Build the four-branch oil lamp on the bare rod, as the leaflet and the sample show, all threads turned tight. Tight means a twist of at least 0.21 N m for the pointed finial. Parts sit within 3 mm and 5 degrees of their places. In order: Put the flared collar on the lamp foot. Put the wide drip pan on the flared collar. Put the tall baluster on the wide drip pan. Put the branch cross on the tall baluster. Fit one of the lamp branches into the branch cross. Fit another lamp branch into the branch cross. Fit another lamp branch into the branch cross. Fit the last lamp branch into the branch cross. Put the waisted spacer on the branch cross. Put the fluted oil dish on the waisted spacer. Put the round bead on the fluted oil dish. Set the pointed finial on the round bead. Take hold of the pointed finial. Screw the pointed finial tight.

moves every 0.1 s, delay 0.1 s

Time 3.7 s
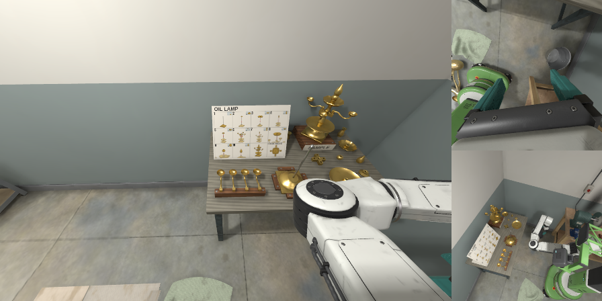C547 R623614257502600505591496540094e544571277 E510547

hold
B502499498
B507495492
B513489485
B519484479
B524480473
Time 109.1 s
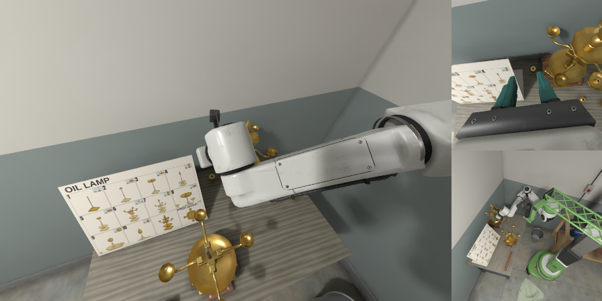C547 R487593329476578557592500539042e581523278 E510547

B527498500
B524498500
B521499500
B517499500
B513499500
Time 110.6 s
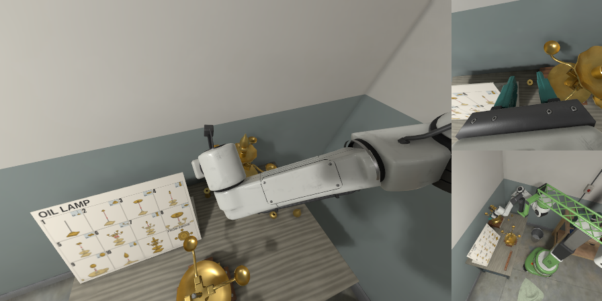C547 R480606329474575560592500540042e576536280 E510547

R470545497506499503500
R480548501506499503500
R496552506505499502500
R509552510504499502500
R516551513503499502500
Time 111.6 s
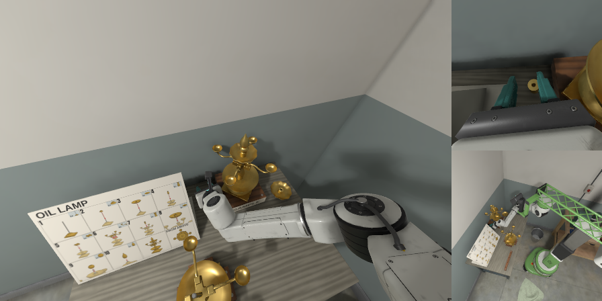C547 R475652334467565569590500543042e566576271 E510547

hold
hold
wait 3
R500498501
hold
R500499501
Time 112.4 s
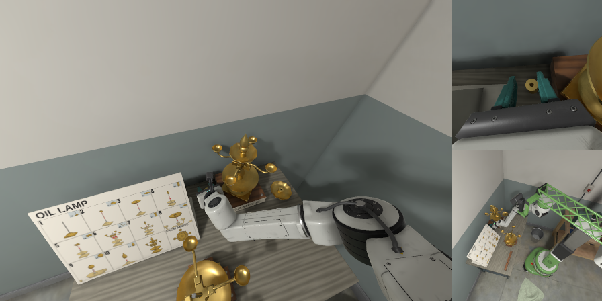C547 R475653335467564569590500543042e566577270 E510547

hold
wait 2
R501505503
R502511507
R502515507
R501516504
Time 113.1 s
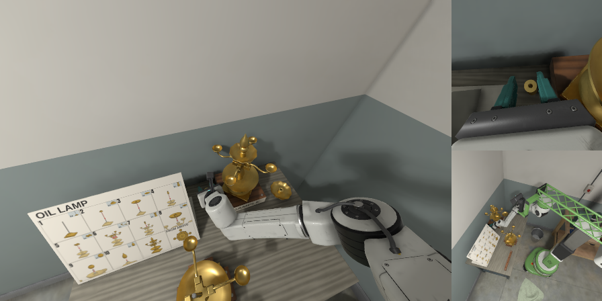C547 R476655336467564569590500543042e565578270 E510547

R501515502
R500513500
R500508500
R500503499
hold
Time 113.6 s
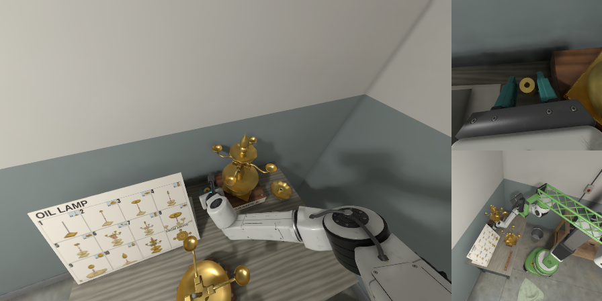C547 R476662337467564569590500543042e562583268 E510547

R500500499500500500460
R500500500500500500460
R500499500500500500460
R500499500
hold
R500500500500500500466
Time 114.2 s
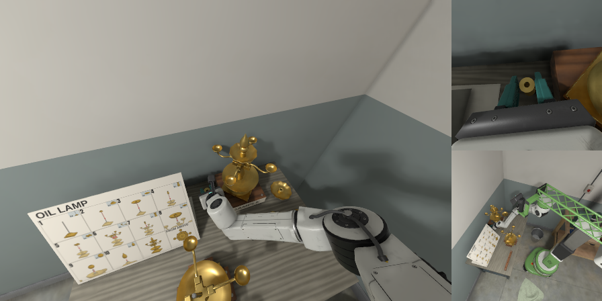C547 R476662337467564569590500543030e562583268 E510547

hold
hold
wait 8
R500491500
R499480499
R497466497
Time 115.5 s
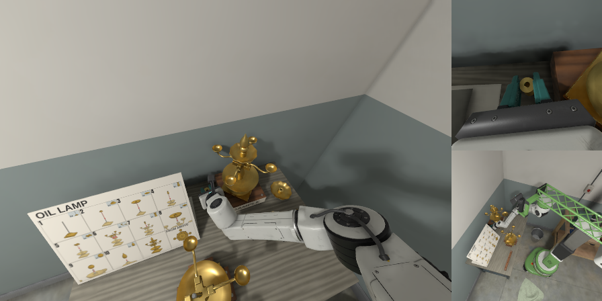C547 R476660337467564569590500543028e563582268 E510547

R493457493
R489452489e506468516
R485452485
R484452483
R486451483
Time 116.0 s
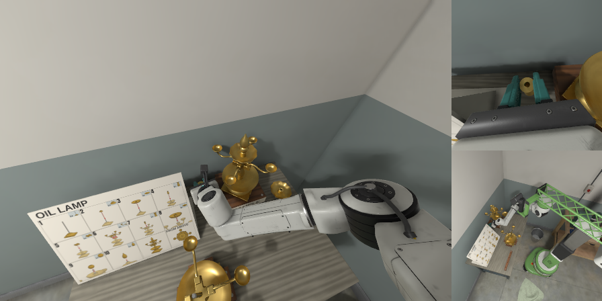C547 R471638332467564569590500543028e566569275 E510547

R495450486
R504449490
R515450495
R522452498
R525453498
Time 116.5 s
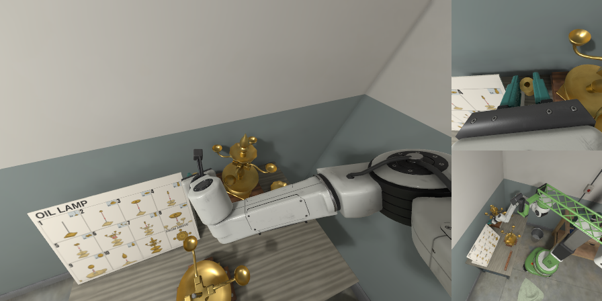C547 R473613326467564569590500543028e571553279 E510547

R524453496
R520453493
R515456491e517462495
R509465491
R505476493
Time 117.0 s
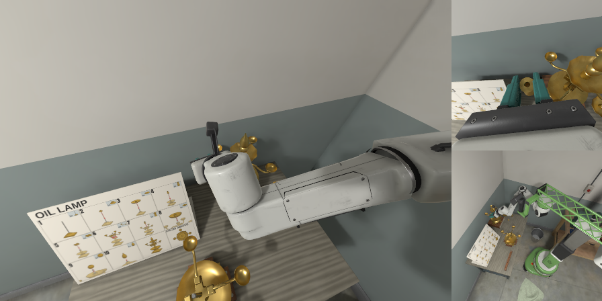C547 R483589323467564569590500543028e584533276 E510547

R502487496
hold
hold
hold
B500500497
B498499487
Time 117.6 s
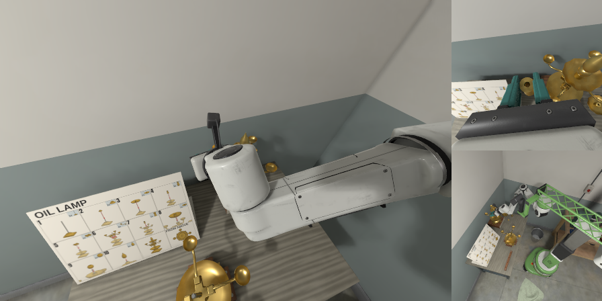C547 R484584322467564569590500543028e586528276 E510547

B496497472
B495495459
B493494448
B491494439
B490494432
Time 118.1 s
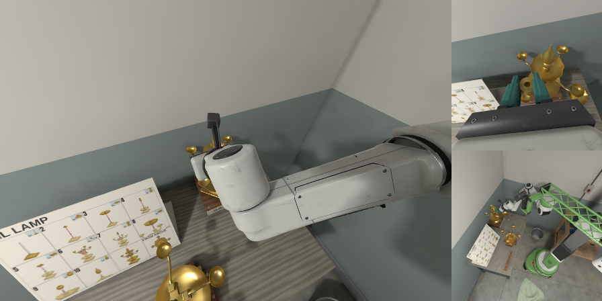C547 R484584322467564569590500543028e586527275 E510547

B490493428
B490493428
B490493431
B491493438
B493494448
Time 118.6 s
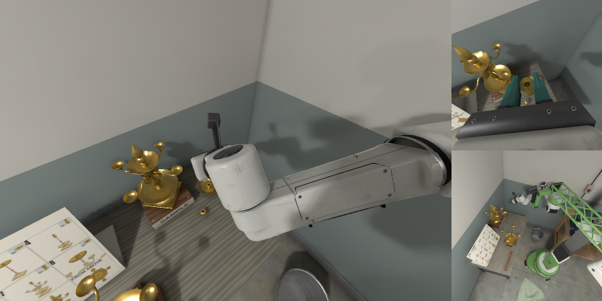C547 R484584322467564569590500543028e586528275 E510547

B495496459
B496498473
B498499487
hold
hold
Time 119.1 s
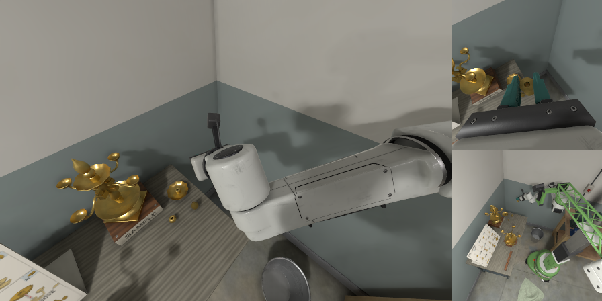C547 R484584322467564569590500543028e586528276 E510547

hold
hold
hold
B500500500 E506500
E525502
E556504
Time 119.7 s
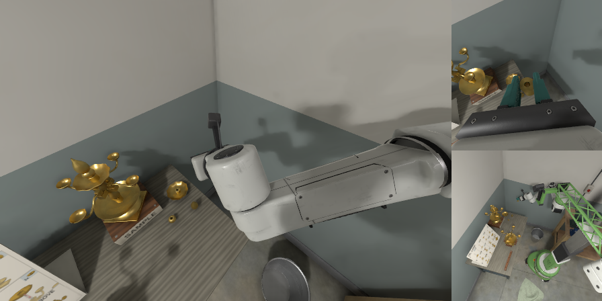C547 R485584322468564570591500542028e586528274 E511547

E589507
E618509
E637510
E644510
E638510
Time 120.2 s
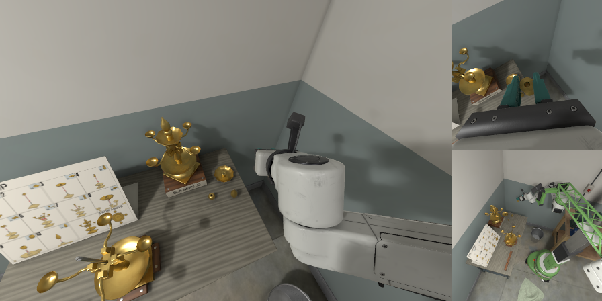C550 R535583316509564576599500488028e596527223 E543550

E620509
E592507
E556504
hold
hold
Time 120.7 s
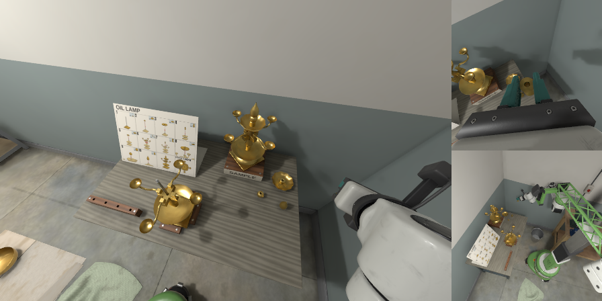C552 R574583286547564560579500439028e578526174 E574552

hold
hold
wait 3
Re501514497
Re500528495
Re498538494
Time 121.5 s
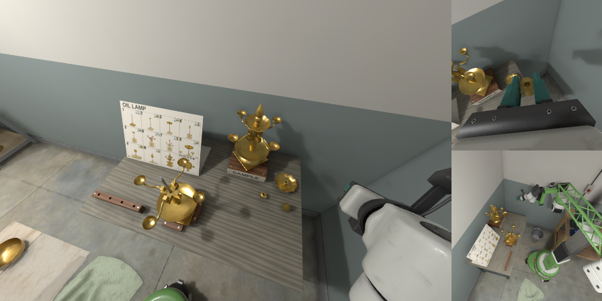C552 R575582284548564559578500437028e577528172 E575552

Re496540495
Re495537496
Re493540498
Re492539499
Re490538501
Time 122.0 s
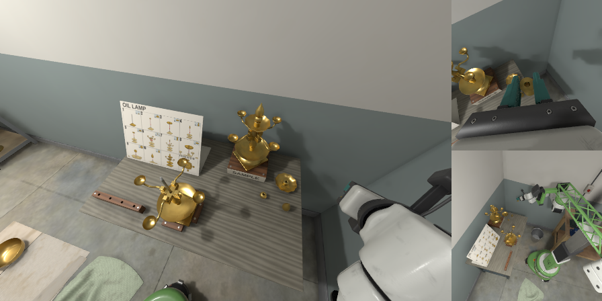C552 R575583284548564559578500437028e575547169 E575552

Re492527501
hold
hold
hold
R490501502500498500500
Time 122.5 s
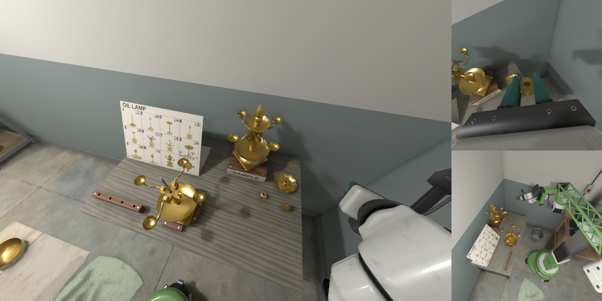C552 R575583284548564559578500437028e572559169 E575552

R479503504500496500500
R464506506500493500500
R454508508500490500500
R448509509500489500500
R446509510500488500500
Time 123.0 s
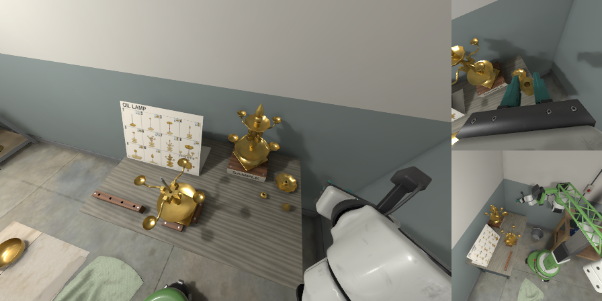C552 R562585287542564564583500445028e572561173 E575552

R445508511500488500500
R445506513500488501500
R445504515500488501500e493510532
R445503515500488500500
R445502515500488500500
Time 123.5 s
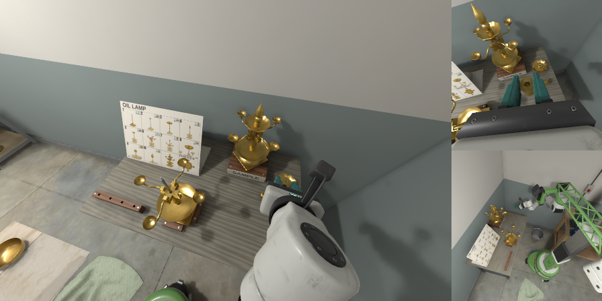C552 R533589293528565571593500464028e569565186 E575552

R445500514500488500500
R445498512500488500500
R444497509501488500500
R444496506501488500500
R444495503500489501500
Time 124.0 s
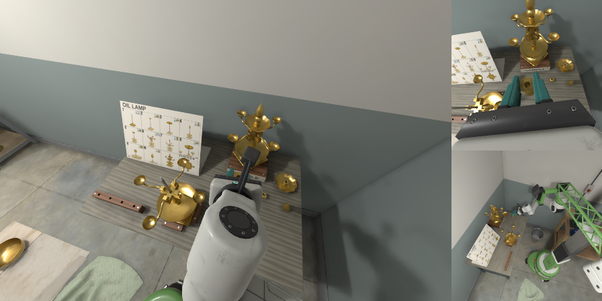C552 R508589300514565575598500482028e564567206 E575552

R446494501500489501500
R449494500500490500500
R460495500500492500500
R473496500500494500500
R487497500e494503507
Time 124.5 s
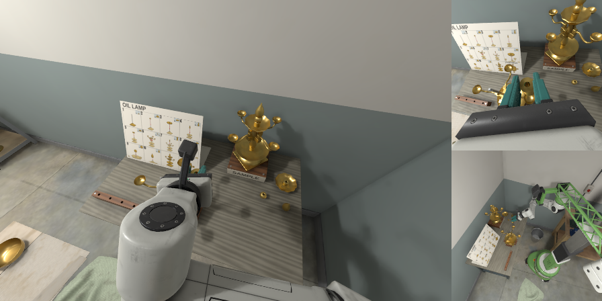C552 R478587301498564577600500502028e556567223 E575552

hold
hold
hold
R491501501
R480501504
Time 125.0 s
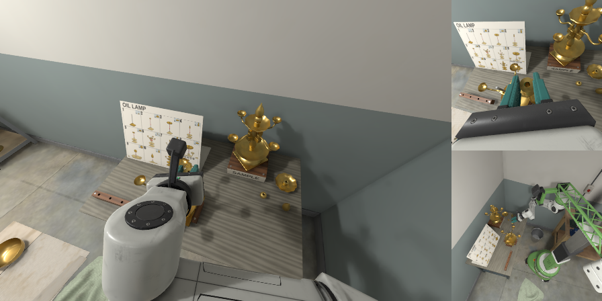C552 R475586301496564577600500505028e554567225 E575552

R468502506
R462502507
R459502508
R460502508
R470504506
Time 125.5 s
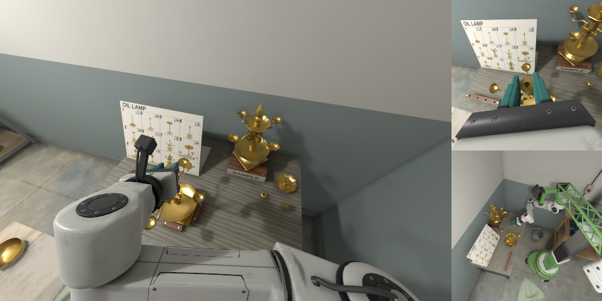C552 R461587304496564576600500505028e541569239 E575552

R482505503
R492507501
R496508500
R500509500
R501512500
